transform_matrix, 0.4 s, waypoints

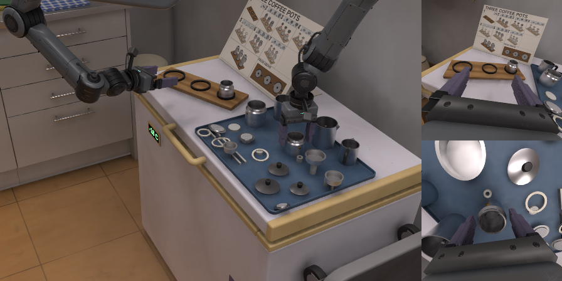R 123 -444 52, 0 0 -100, -48 88 0, 74. L 264 21 119, 84 -49 -23, -51 -86 0, 94. Base. Camera -1231 -519 951, 80 20 -57, 26 -97 3
right matrix: -0.876 -0.483 0.001 0.123 -0.483 0.876 0.000 -0.444 -0.001 0.000 -1.000 0.052; gripper: 0.074
left matrix: 0.196 -0.507 0.839 0.264 -0.112 -0.862 -0.494 0.021 0.974 0.002 -0.226 0.119; gripper: 0.094
base: 0.000 0.000 0.000

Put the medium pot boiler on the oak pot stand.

right matrix: -0.876 -0.483 0.001 0.123 -0.483 0.876 0.000 -0.444 -0.001 -0.001 -1.000 0.046
left matrix: 0.205 -0.503 0.840 0.264 -0.108 -0.864 -0.492 0.021 0.973 0.010 -0.231 0.120
